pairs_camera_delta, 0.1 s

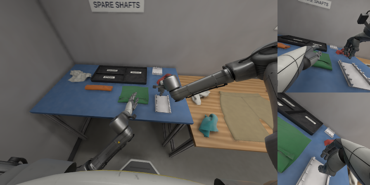R 171 0 732, 0 66 75, 9 -75 66, 26, tips 15 30 134, 25 72 135, 7 72 135, -12 72 132. L 17 101 678, 71 16 69, 27 84 -47, 39, tips 31 -105 101, 29 -155 105, 5 -165 110, -19 -156 105. Base. Head 5 48. Camera 629, 0 -67 -75

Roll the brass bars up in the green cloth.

R: position x=+0 y=+0 z=+0 grip=-1 thumb thumb_x=+0 thumb_y=+0 thumb_z=+0 index index_x=+0 index_y=+0 index_z=+0 middle middle_x=+0 middle_y=+0 middle_z=+0 ring ring_x=+0 ring_y=+0 ring_z=+0 | L: position x=+3 y=+4 z=-1 rotation rx=+0.7 ry=+2.9 rz=-3.2 grip=+1 thumb thumb_x=+0 thumb_y=+0 thumb_z=+0 index index_x=+0 index_y=+0 index_z=+1 middle middle_x=+0 middle_y=+0 middle_z=+0 ring ring_x=+0 ring_y=+1 ring_z=+0 | base forward=+0 left=+0 turn_left=+0.0
